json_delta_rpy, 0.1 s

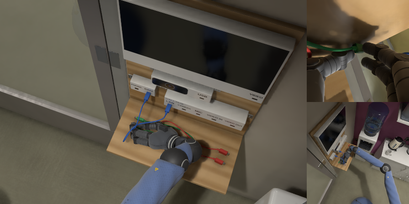R 803 350 24, -61 58 -55, -79 -47 39, 12, tips 0 -17 176, 15 17 178, -15 18 178. Base. Camera 804 -199 1398, 4 43 -90, 100 -8 1

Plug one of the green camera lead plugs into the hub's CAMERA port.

{"arm": {"grip": 0.06, "thumb": {"thumb_x": 0.0, "thumb_y": 5.5, "thumb_z": -0.1}, "index": {"index_x": 0.0, "index_y": -6.2, "index_z": 0.0}, "middle": {"middle_x": 0.0, "middle_y": -3.6, "middle_z": 0.0}}}
